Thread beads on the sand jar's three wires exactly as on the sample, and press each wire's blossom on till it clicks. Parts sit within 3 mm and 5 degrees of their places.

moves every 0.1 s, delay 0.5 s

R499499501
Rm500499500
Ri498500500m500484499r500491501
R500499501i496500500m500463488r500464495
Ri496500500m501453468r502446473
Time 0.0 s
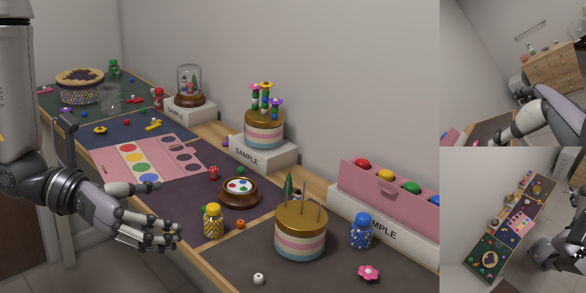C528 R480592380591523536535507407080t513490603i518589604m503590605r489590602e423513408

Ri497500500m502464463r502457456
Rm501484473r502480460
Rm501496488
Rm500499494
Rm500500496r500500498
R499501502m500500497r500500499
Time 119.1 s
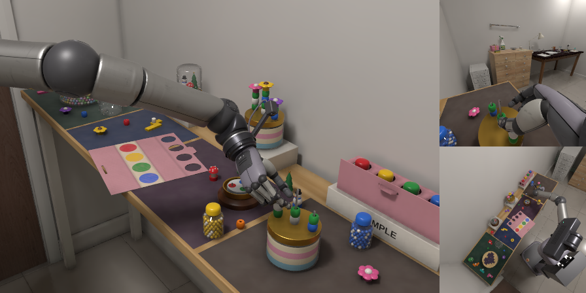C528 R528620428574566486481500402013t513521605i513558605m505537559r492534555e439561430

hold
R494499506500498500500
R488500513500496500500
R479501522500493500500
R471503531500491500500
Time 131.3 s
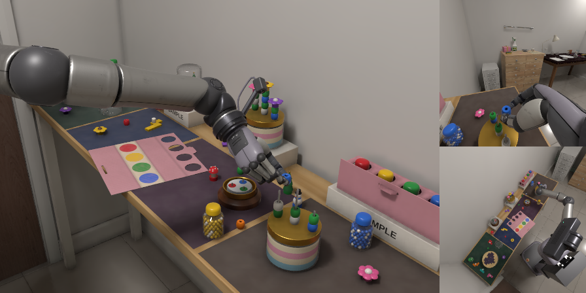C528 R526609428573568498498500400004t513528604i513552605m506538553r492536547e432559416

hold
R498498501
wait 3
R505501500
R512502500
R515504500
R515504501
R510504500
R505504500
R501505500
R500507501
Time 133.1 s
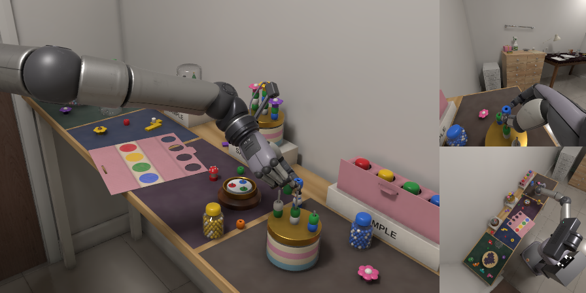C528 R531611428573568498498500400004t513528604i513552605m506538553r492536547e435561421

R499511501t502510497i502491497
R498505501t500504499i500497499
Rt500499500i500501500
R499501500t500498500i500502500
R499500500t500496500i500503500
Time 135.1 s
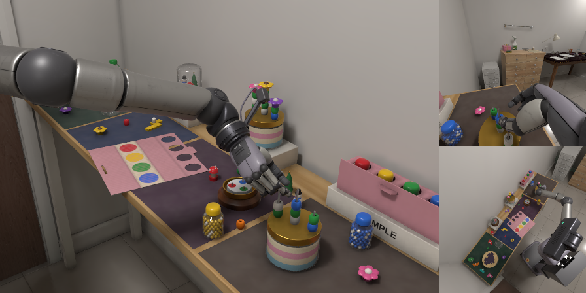C528 R527614428573568498498500400013t512522604i513557605m506537560r492534555e434560418

R485493516500483500500
R482492519500479500500t500499500
R481493521500475500500
R481493521500474500500
R482493520500473500500
R483493519500473500500
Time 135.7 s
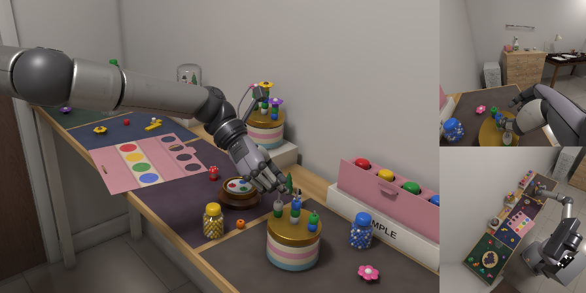C528 R526613429573568501501500400013t512522604i513557605m506537562r492534555e432560417

R483493519500473500500
R484493518500473500500
R485493518500474500500
R485494518500474500500
R486494518500474500500
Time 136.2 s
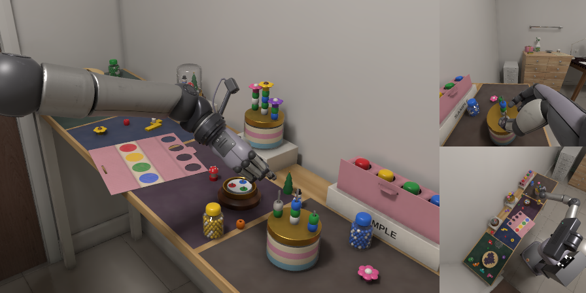C528 R519610438568568526535500406013t512521604i513557605m505537562r492534555e422560404

R486494518500473500500
R486493518500473500500
R486493518500473500500
R486493518499473500500
R486494518499473500500
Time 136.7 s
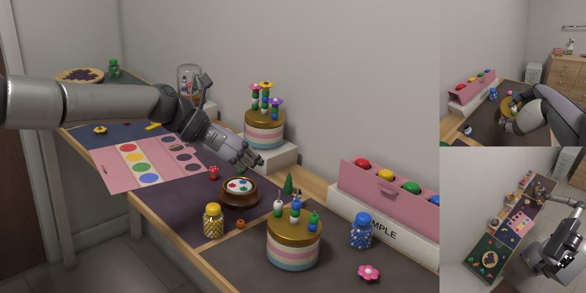C528 R512608445555569548566500425013t512521604i513557605m505537562r492534555e414562397

R486493519499473500500
R485493520500473500500
R484492522500473500500
R483492524500474499500
R482492526500474499500
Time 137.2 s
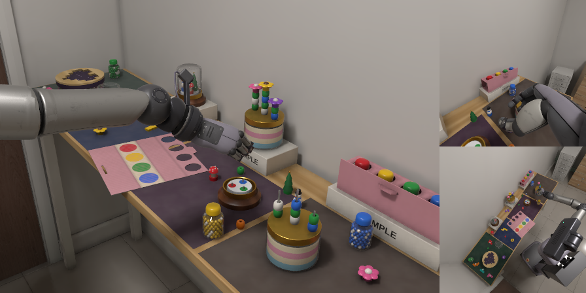C528 R507606452536569562586500449013t512521604i513557605m505537562r492534555e409564394

R480491528500476499500
R480491527500482500500
R481492524
R486494517
hold
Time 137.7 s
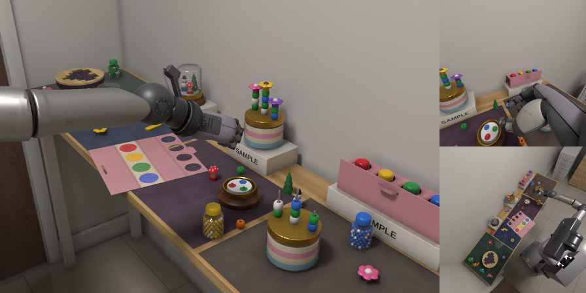C528 R500604459512570571598501483013t512521604i513557605m505537562r492534555e408564393

hold
hold
hold
hold
hold
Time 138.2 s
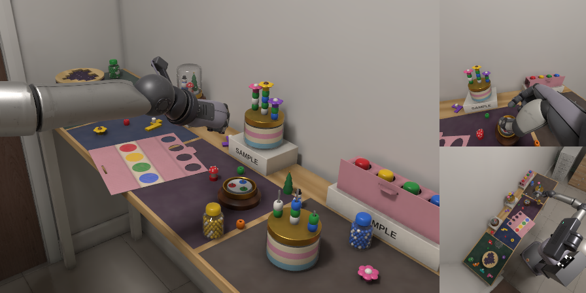C528 R493601468497570572600500504013t512521604i513557605m505537562r492534555e409563394

R500500502
hold
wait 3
B500500502
B500500507
B501499516
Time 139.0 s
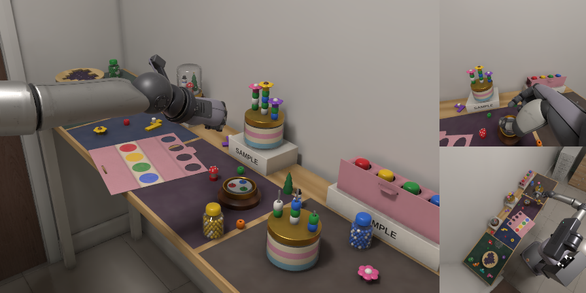C528 R492601469496569572600500505013t512521604i513557605m505537562r492534555e409563394

B502499525
B502499534
B503499542
B503498549
B504498556
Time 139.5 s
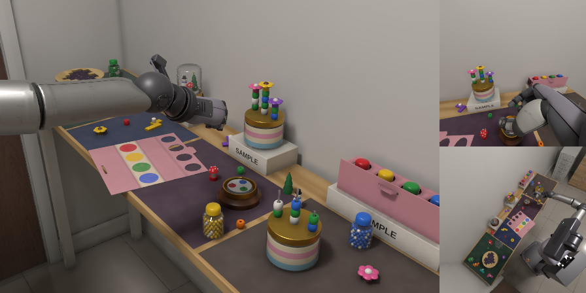C528 R492601471495569572600500506013t512521604i513557605m505537562r492534555e410563394

B504498563
B505498569
B505498573
B505498577
B505498580
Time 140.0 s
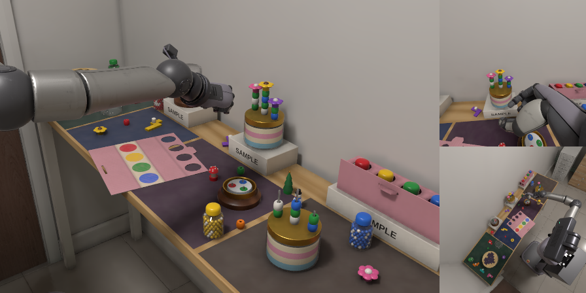C528 R494601496483570570597500523013t512521604i513557605m505537562r492534555e427563407

B505497583
B505497585
B505497585
B506498584
B506498583
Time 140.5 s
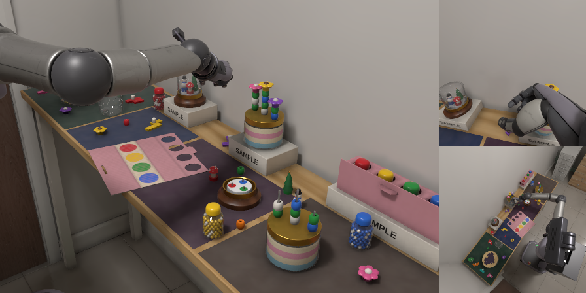C528 R490601533467570564589500546013t512521604i513557605m505537562r492534555e443563427

B505498581
B505498578
B505498574
B504497569
B504498563
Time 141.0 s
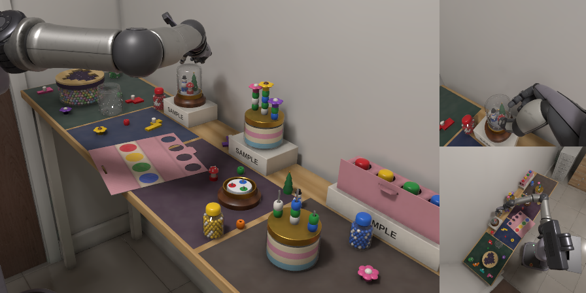C528 R469601579448570549569500573013t512521604i513557605m505537562r492534555e461563467

B504498556
B503499549
B502498542
B502499535
B502499526
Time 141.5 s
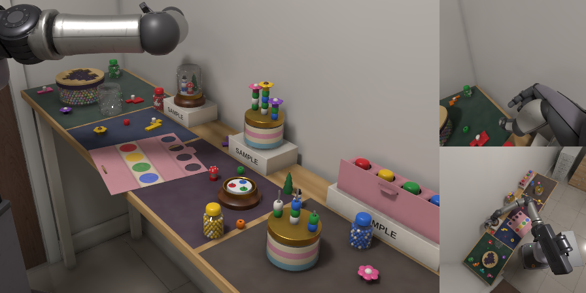C528 R445601607437570535549500587013t512521604i513557605m505537562r492534555e465563493

B501500517
B501500508
hold
hold
hold
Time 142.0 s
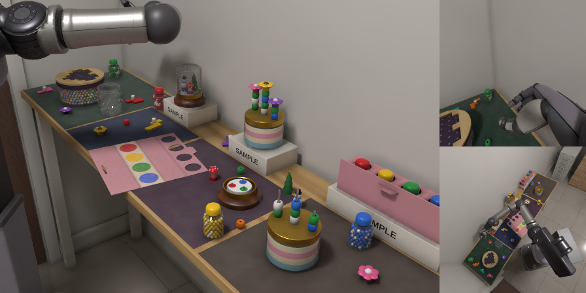C528 R426601621432570525534500594013t512521604i513557605m505537562r492534555e463563514

hold
R497506500
R496513500
R494525501
R492535501
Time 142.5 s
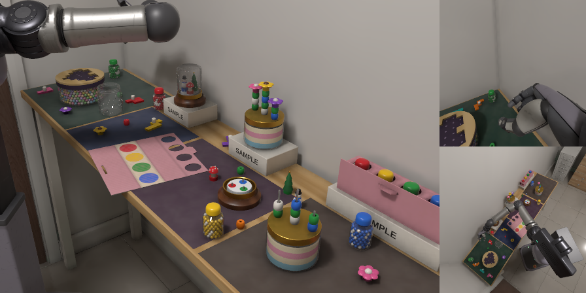C528 R423601623432570523532500595013t512521604i513557605m505537562r492534555e462563518

R490547501
R488556502
R487561502
R488562502
R490557501
R493550500
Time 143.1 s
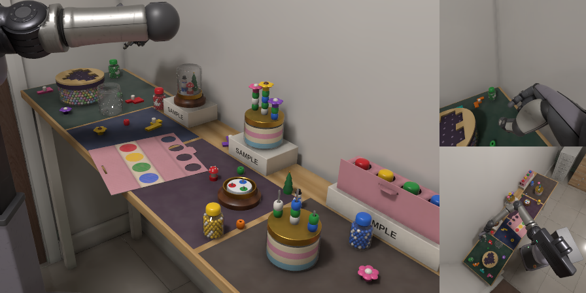C528 R422607623432569523532500595013t512521604i513557605m505537562r492534555e462563520

R495540500e496532505
R497531499e498534498
R500523499
R501516498
R500509499
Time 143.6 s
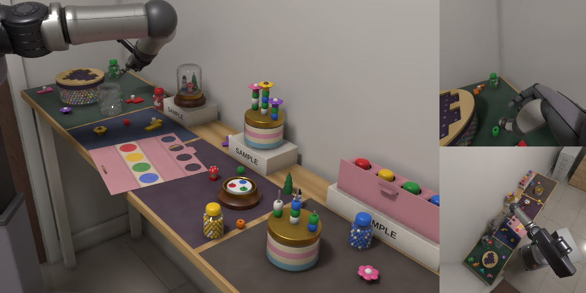C528 R417632624432570523532500595013t512521604i513557605m505537562r492534555e459566531

hold
hold
hold
hold
hold
